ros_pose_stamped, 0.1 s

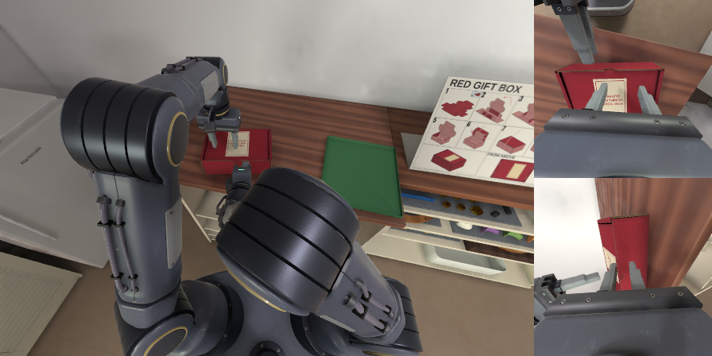R 448 68 880, 92 0 -39, -39 0 -92, 22. L 508 132 930, 0 0 -100, 11 99 0, 55. Base. Head 0 55. Camera 43 1 1408, 57 0 -82, 0 -100 0
right_pose: {position: {x: 0.4481, y: 0.0678, z: 0.8798}, orientation: {x: -0.590, y: 0.591, z: -0.388, w: 0.391}}
right_gripper: {position: 0.0219}
left_pose: {position: {x: 0.5078, y: 0.1315, z: 0.9296}, orientation: {x: 0.053, y: 0.999, z: 0.000, w: 0.002}}
left_gripper: {position: 0.0553}
base: {forward: 0.0000, left: 0.0000, turn_left: 0.000}
head: {pan: 0.001, tilt: 0.960}

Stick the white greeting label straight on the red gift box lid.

right_pose: {position: {x: 0.4480, y: 0.0333, z: 0.9018}, orientation: {x: -0.604, y: 0.604, z: -0.367, w: 0.369}}
right_gripper: {position: 0.0547}
left_pose: {position: {x: 0.5061, y: 0.1728, z: 0.9475}, orientation: {x: 0.125, y: 0.992, z: -0.001, w: 0.002}}
